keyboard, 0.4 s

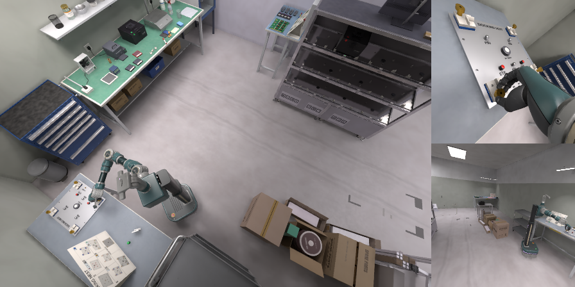R -1049 1671 208, 0 100 0, -99 0 -10, 15, tips 16 30 124, 26 60 125, 6 62 125, -10 43 56, -22 41 51. Base. Camera 2585, 1 91 42, 100 -1 0

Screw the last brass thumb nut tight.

> d1 s1 e13 x15 middle 0 -2 -1
